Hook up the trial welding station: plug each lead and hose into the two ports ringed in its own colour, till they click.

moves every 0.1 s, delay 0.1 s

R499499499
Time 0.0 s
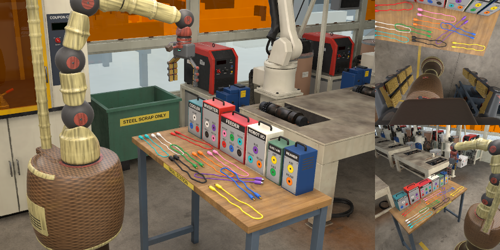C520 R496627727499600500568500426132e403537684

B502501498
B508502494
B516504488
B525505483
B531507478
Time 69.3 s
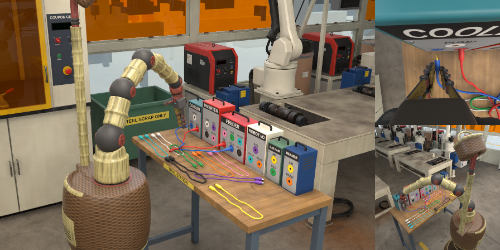C520 R493728877516598510553500415014e446611782

R507499502500499500500
R508499503
R507499504
R506498503501500499500
R505498503
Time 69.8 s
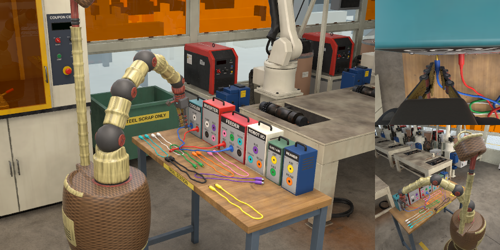C520 R496729879516598510554500416014e448613784

hold
R502497501
hold
hold
R506496504502500499500
R510496507
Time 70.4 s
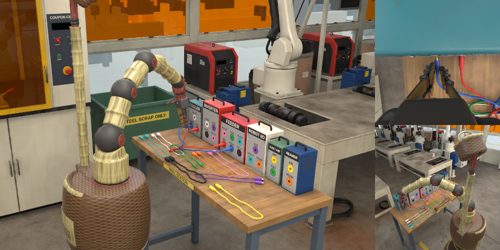C520 R497729879516598510554500416014e448614784

R513495510503500498500
R513494511
R513493511504500497500
R514492512
hold
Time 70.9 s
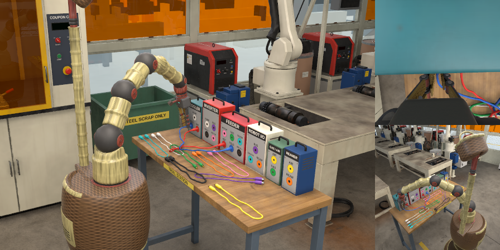C520 R499729881516598510553500415014e450617786

hold
R503495503503499498500
R497498497501499499513
R496499495500499500500
hold
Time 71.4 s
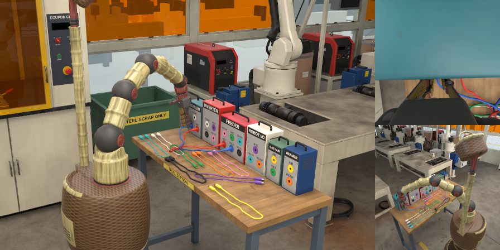C520 R499729881515598509553500415014e450616786

hold
hold
hold
hold
hold
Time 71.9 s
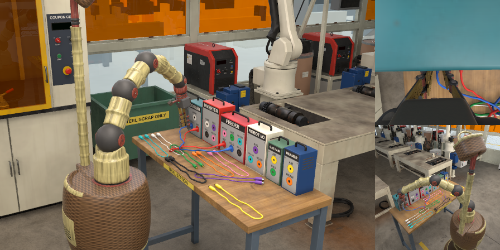C520 R498729880515598509554500416027e449615785

hold
hold
R492476491
R487458481500501500500
R490457464501504500500
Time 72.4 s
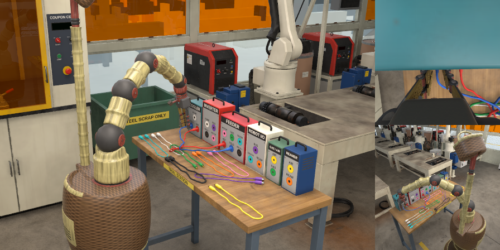C520 R497727879515598509554499416027e448613784

R499477448499507501500
R511493442499508502500
R519499443498508502500
R524501444498508502500
R527500445498509502500
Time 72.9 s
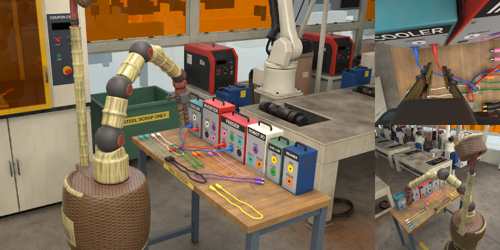C520 R499716855515599508544500410027e446598766

R529499446499509502500
R531499446499509502500
R532499447499508502500
R531500447499508502503
R531500448499509501500
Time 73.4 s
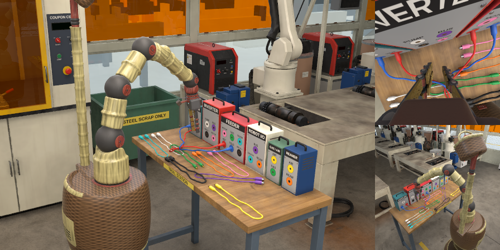C520 R514716828512599505531501405027e450593753

R531500447498509501500
R531499447498508501500
R531500447499508502500
R531499448499509501500
R531499447499509501500
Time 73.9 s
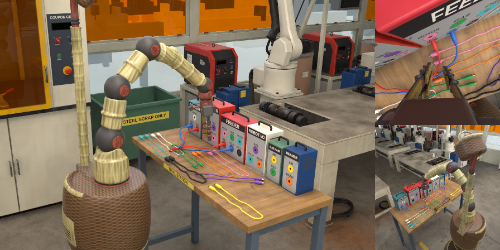C520 R530717802509600502516500401030e456591742

R531499447499508501500
R531500447499508502500
R531500448499508501500
R531500448500509501500
R531499448500509501500
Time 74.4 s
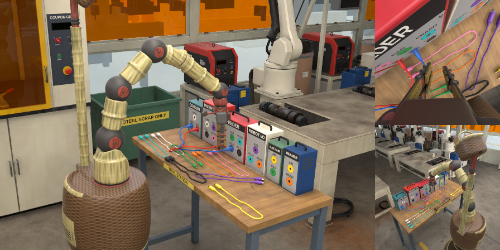C520 R546718775506600500501500400030e463591733

R532499448499508501500
R532501450499508501500
R532501453499508501500
R528502460499507501500
R524501468500505501500
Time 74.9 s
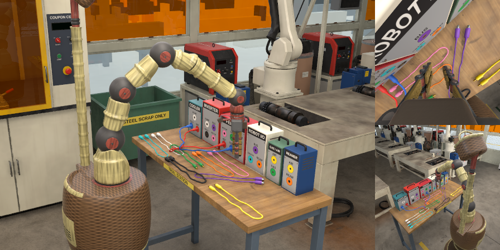C520 R562719750503600500486501401030e473594724

R516500479500504500500
R510499488
R503498495499501499500
Re508500503
hold
